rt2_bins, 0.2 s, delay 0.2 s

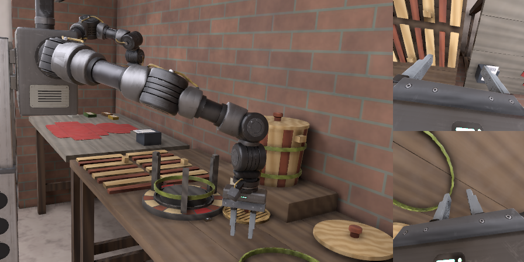R 478 -667 853, 0 0 -100, -76 65 0, 36. L 495 403 1080, 0 0 -100, 0 100 0, 110. Base. Camera -69 -1456 1311, 44 88 -20, 90 -44 6

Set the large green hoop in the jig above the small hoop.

0 127 124 128 129 128 121 171 128 128 128 128 128 128 0 128 128 128
